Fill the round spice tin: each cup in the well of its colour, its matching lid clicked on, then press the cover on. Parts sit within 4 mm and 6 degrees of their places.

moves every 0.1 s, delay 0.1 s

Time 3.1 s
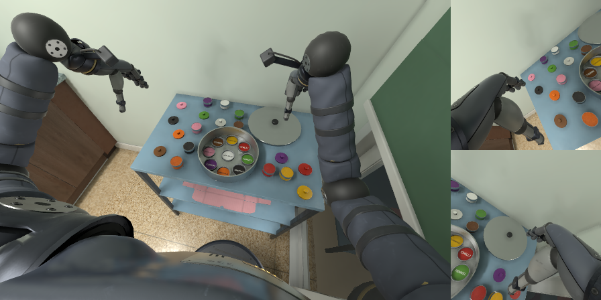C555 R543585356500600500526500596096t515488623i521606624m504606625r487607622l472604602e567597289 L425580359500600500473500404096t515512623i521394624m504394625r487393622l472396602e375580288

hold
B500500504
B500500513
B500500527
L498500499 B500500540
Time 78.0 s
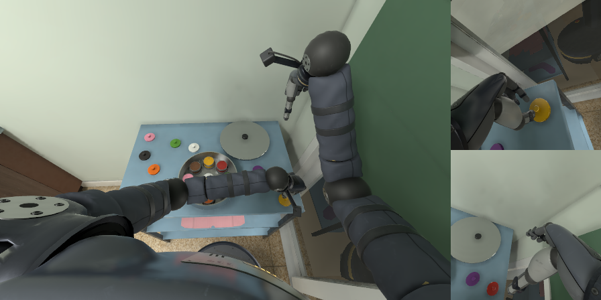C555 R543585356500600500526500596096t515488623i521606624m504606625r487607622l472604602e567596289 L559664312500600500406500466009t515471624i516436625m506457574r490460566l478461560e457618295

L499500500
L500501500
L500508500
L500516500
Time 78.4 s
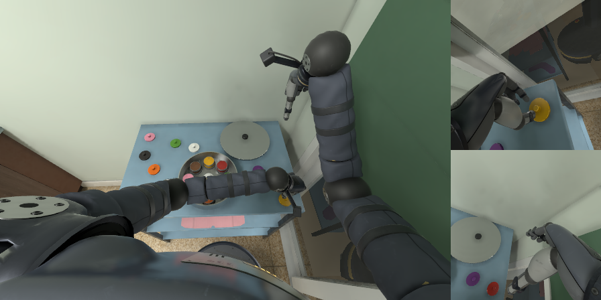C555 R543585356500600500526500596096t515488623i521606624m504606625r487607622l472604602e568596289 L559665312500600500406500466010t515471624i515436626m506457574r490460566l478461560e457618295

L500519499e500501498
L500516499t500495500i500505500
L499511501t500494500
L500506500t500494500i500506500
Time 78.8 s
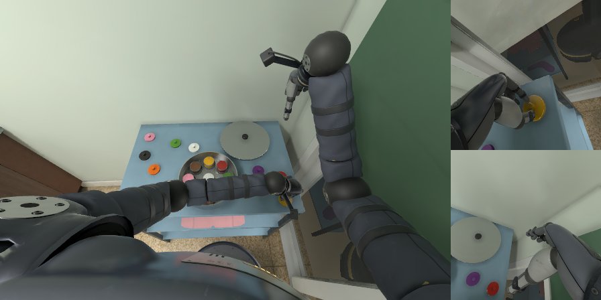C555 R543585356500600500526500596096t515488623i521606624m504606625r487607622l472604602e568596289 L559672312500600500406500466005t515468625i515439626m506457574r490460566l478461560e457619294

L500502500t500495500i501506500
Lt501494498i501507498l501500499
Lt502483494i503517493m500500497r500500498l501500498
Lt503472487i505527486r500500497l501500497
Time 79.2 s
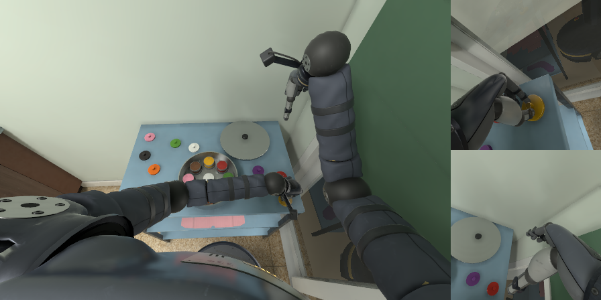C554 R543585356500600500526500596096t515488623i521606624m504606625r487607622l472604602e568596289 L559672312500600500406500466002t515466625i516442626m506457574r490460566l479461559e457619294

Lt504470486i506528485m500500497
Lt504469486i506529485m500500497r500500497l501500497
L499498500m500500497r500500497
L496486502m500500497l500500498
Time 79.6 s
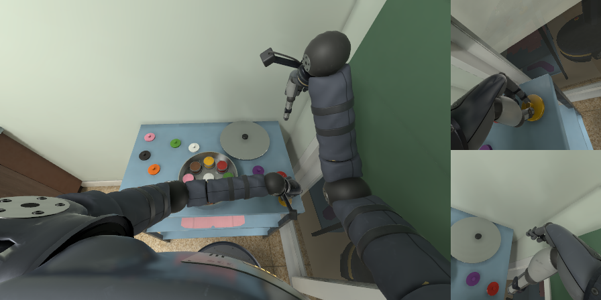C555 R543585356500600500526500596096t515488623i521606624m504606625r487607622l472604602e568596289 L559672312500600500406500466000t515465624i516443625m506456570r490460562l480461556e457619294

L491474505m500500497r500500497l500500498
L479469512
L467472517500500500500m500500497r500499497l500499498
L459479521
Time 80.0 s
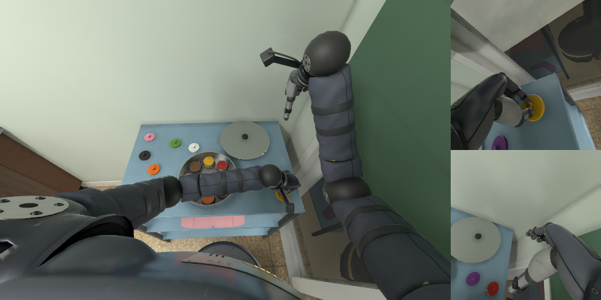C555 R543585356500600500526500596096t515488623i521606624m504606625r487607622l472604602e567596289 L550661317500600500406500466000t515465624i516443625m506456567r490460559l479460554e448617299

L455486523m500500497l500499498
L454492524
L454495524m500499498r499499499l500499499
L454496524
